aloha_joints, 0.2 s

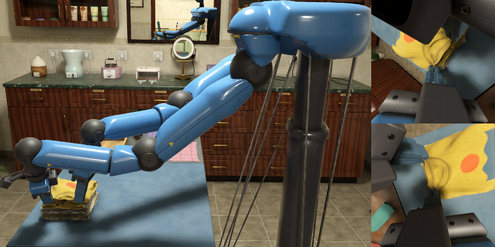R joints -46 58 32 -8 -78 42, 578 265 75, 24 6 -97, 10 -99 -4, 2. L joints 17 43 56 28 -100 -166, 674 286 72, 10 -44 -89, -41 79 -44, 3. Torso joints 628. Base. Camera 91 1227 644, 15 -94 -30, -99 -17 2
[0.289, 0.759, 0.982, 0.480, -1.749, -2.892, 0.03, -0.810, 1.013, 0.552, -0.136, -1.354, 0.727, 0.02, 0.628, 0.000, 0.000, 0.000]

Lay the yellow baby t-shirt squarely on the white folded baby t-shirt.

[0.294, 0.763, 0.982, 0.480, -1.756, -2.896, 0.06, -0.813, 1.024, 0.530, -0.137, -1.344, 0.731, 0.00, 0.628, 0.000, 0.000, 0.000]
